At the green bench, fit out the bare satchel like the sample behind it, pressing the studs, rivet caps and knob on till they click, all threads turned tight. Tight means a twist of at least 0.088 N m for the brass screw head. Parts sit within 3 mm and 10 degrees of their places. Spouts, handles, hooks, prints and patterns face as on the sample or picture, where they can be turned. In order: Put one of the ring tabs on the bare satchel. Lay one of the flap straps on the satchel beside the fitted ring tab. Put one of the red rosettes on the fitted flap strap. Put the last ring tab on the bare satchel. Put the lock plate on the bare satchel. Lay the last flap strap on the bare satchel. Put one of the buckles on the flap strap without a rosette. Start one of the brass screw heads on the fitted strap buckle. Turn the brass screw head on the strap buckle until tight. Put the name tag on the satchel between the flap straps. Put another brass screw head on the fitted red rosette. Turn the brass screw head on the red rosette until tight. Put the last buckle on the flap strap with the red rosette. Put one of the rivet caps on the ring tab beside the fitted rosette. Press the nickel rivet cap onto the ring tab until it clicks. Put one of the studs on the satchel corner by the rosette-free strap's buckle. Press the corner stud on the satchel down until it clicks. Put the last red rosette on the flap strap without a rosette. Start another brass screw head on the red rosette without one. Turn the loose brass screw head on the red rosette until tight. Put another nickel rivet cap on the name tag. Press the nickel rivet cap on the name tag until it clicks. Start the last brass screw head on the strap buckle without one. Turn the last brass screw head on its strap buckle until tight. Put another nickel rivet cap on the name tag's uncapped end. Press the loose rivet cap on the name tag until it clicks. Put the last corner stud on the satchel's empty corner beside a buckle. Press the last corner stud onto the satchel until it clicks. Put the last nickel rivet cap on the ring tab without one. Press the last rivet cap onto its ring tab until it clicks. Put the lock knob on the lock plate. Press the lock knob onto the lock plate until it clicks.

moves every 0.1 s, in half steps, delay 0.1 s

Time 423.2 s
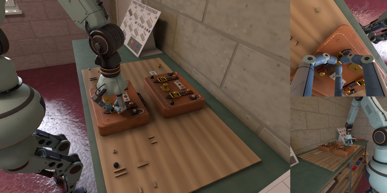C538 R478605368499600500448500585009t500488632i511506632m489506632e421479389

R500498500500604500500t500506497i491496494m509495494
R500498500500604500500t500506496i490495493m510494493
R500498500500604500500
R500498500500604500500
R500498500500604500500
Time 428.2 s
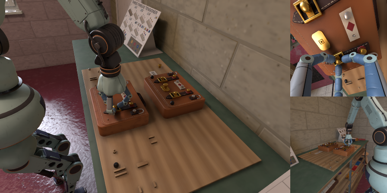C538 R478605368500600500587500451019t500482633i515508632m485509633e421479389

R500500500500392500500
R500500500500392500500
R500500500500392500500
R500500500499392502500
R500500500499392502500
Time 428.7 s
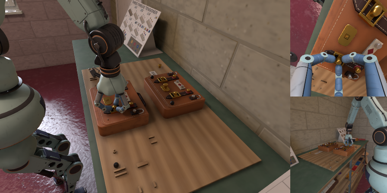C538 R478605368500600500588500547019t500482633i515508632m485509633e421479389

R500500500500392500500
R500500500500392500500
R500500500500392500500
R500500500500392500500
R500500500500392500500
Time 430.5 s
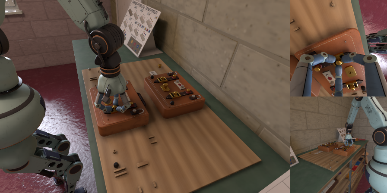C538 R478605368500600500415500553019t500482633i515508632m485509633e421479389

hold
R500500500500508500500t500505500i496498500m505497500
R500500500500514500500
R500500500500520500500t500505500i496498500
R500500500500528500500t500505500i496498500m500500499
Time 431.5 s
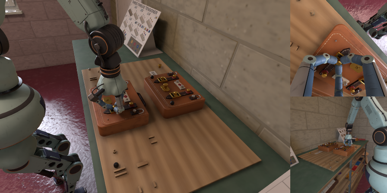C538 R478605368500600500463500593009t500488632i511506632m489506632e421479389

R500498500500604500500
R500498500500606500500
R500498500500606500500
R501498498500606500500
R501498498500604500500
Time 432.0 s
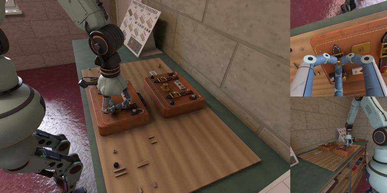C538 R478605368500600500556501583009t500488632i511506632m489506632e421479389

R500498500500604500500
R500498500500604500500
R501498498500606500500
R501498498500606500500
R500498500500606500500
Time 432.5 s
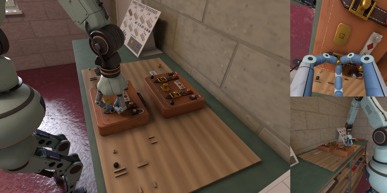C538 R478605368499600500600501499009t500488632i511506632m489506632e421479389

R500498500500604500500
R500498500500604500500
R500498500498604499500
R500498500498606499500
R500498500501606498500
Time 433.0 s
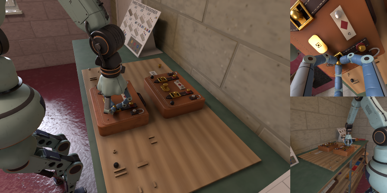C538 R478605368499600499563500423009t500488632i511506632m489506632e421479389

R500498500501604498500
R500498500500604500500
R500498500500606500500
R500498500500604500500
R500498500500604500500
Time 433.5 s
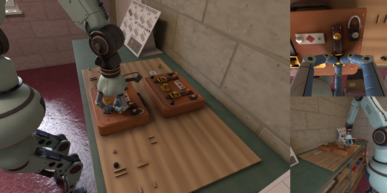C538 R478605368499600500462500408009t500488632i511506632m489506632e421479389

R500498500500606500500
R500498500500604500500
R500498500498606499500
R500498500498606499500
R500498500500598500500
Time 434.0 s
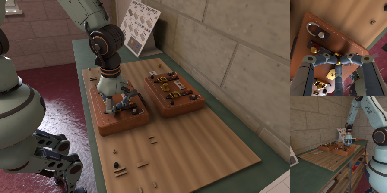C538 R478605368500600499402500481009t500488632i511506632m489506632e421479389

R500498500500560500500
R500498500500522500500
R500498500500504500500
hold
R501498498500498500500t500505497i493496495m508496495
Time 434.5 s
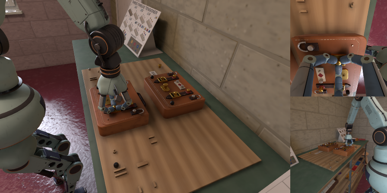C538 R478605368499600500402499518009t500488632i511506632m489506632e421479389

R500498500500492500500t500502499i497499499m503498499
R500498500500484500500t500499500i501500500m499500500
R500498500500470500500t500497500i503502500m497502500
R500500500500452500500t500496499i503502499m497502499
R500500500500424500500
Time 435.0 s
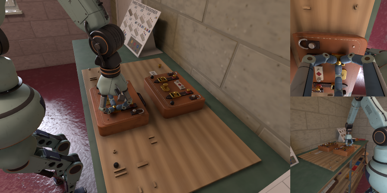C538 R478605368499600500400499505013t500486633i513507633m487507633e421479389

R500500500500400500500t500498500m498501500
R500500500500390500500
R500500500500388500500i501501501
R500500500500388500500
R500500500500388500500
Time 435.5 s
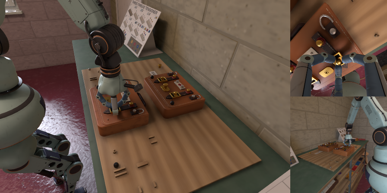C538 R478605368499600500433499426018t500483632i515508632m485508632e421479389

R500500500500388500500m500501500
R500500500500388500500
R500500500500390500500
R500500500500390500500
R500500500500388500500
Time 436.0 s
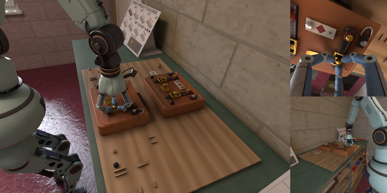C538 R478605368500600499529499404019t500482632i515509633m485509632e421479389

R500500500499388502500
R500500500499388502500
R500500500502390501500
R500500500502390501500
R500500500500390500500
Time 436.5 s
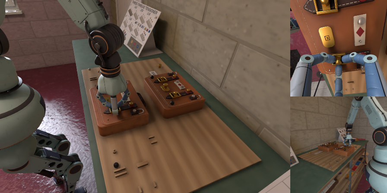C538 R478605368500600500597500477019t500482632i515509633m485509632e421479389

R500500500500388500500
R500500500500386500500
R500500500500390500500
R500500500500388500500
R500500500500388500500
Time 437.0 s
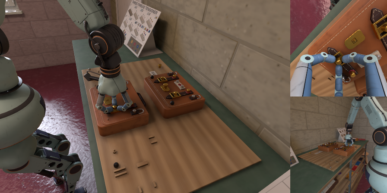C538 R478605368500600500562500579019t500482632i515509633m485509632e421479389

R500500500500388500500
R500500500500388500500
R500500500498398499500
R500500500498436499500
R500500500500476500500
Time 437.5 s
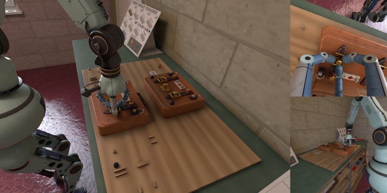C538 R478605368500600500475500597019t500482632i515509633m485509632e421479389

hold
hold
R500500500500508500500t500505500i496497500m504497500
R500500500500514500500
R500500500500520500500i495497500m504497500
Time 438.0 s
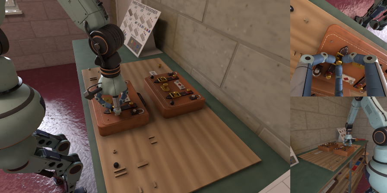C538 R478605368500600500468500595015t500485632i514508633m486508633e421479389

R500500500500528500500i495497500m504497500
R500500500500544500500t500501498i496498497m503498497
R500500500500562500500t500506496i491496493m509495493
R500500500500582500500t500510493i486493488m514492488
R500498500500598500500t500510493i486493488
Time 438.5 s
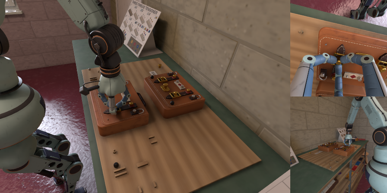C538 R478605368500600500502500600010t500487632i511506633m489506632e421479389

R500498500500606500500
R500498500500608500500t500509494
R500498500500606500500
R500498500500608500500
R500498500500608500500
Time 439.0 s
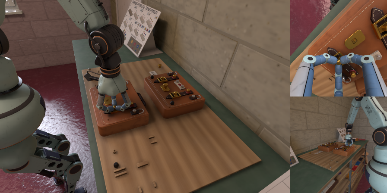C538 R478605368500600499588501548009t500488631i511506632m489506632e421479389

R500498500500610500500
R500498500500610500500
R502498501501608498500
R502498501501606498500
R501498498500608500500
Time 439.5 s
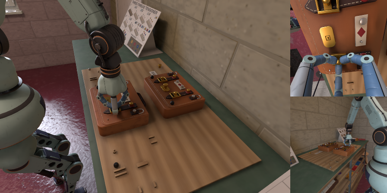C538 R478605368500600500587500451009t500488632i512505632m490507632e421479389

R501498498500608500500
R500498500500608500500i484497489m511489489
R500498500500608500500
R501498498500608500500i483500489m509485489
R500498500500608500500
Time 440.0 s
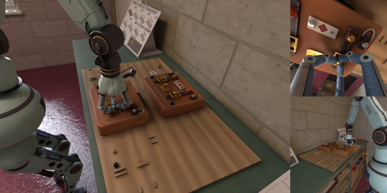C538 R478605368499600500515500401010t500488632i513501632m492511632e421479389

R498498499500610500500i484503491m508483489
R497498501500608500500i484504491m508481488
R497498501500610500500i485506492m506479488
R494498501500608500500
R495498504500608500500i487509494m504476488
